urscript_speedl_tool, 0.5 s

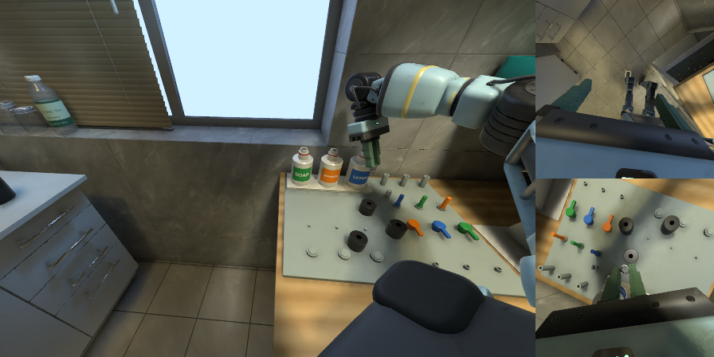R 305 286 467, 24 88 -41, -86 0 -50, 16. L -321 105 -25, 0 100 0, 84 0 54, 110. Base. Head -33 36. Camera 456, 0 59 80, 100 0 0

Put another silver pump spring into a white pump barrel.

speedl(in_tool([-0.071, 0.023, -0.107, 0.89, 0.02, -1.68]), a=5) # right
rq_move(225) # right
speedl(in_tool([0.000, 0.000, 0.000, 0.00, 0.00, 0.00]), a=5) # left
rq_move(0) # left
set_base([0.000, 0.000, 0.000])
set_head([0.00, 0.00])
